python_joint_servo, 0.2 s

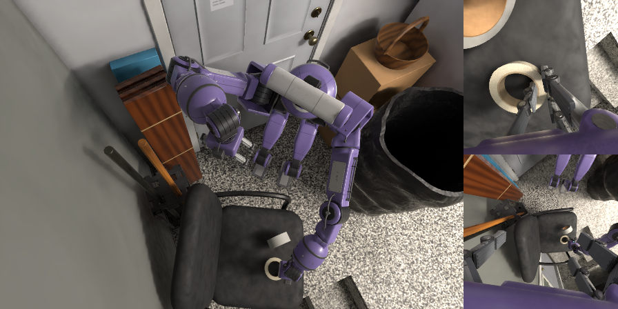R joints 169 79 -94 94 -48 115 -123, 469 -186 1275, -5 0 -100, 0 100 0, 128. L joints 97 37 -112 37 -62 49 -152, 703 224 538, 0 -1 -100, -20 98 -1, 14. Torso joints 345. Camera 795 -34 2164, -34 -14 -93, -38 93 0
right.servo_j([2.949, 1.373, -1.632, 1.642, -0.839, 2.015, -2.152])
right.gripper.move(0.128)
left.servo_j([1.701, 0.645, -1.946, 0.641, -1.085, 0.849, -2.658])
left.gripper.move(0.014)
torso.move(0.345)

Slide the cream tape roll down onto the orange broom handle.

right.servo_j([2.934, 1.362, -1.633, 1.632, -0.807, 2.015, -2.144])
right.gripper.move(0.088)
left.servo_j([1.722, 0.671, -1.945, 0.678, -1.082, 0.871, -2.640])
left.gripper.move(0.000)
